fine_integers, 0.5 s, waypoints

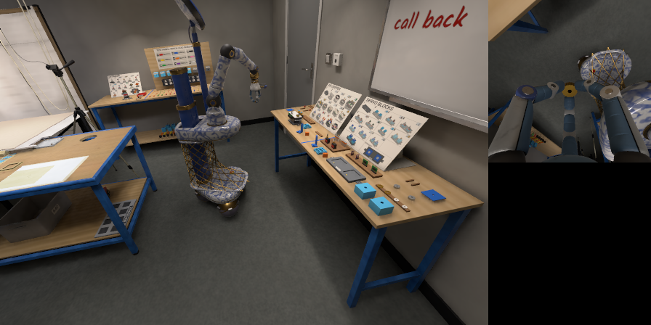R 318 318 891, 0 0 -100, -61 -79 0, 19, tips 0 -17 146, 16 9 146, -16 9 146. Base. Camera 643 -1445 1392, -23 82 -53, 97 21 -9
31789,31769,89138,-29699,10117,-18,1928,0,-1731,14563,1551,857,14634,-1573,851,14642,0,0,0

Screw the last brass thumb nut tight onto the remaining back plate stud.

31808,31810,89124,-29705,10120,-9,467,0,-1209,14393,892,493,14334,-927,474,14340,7766,-625,10
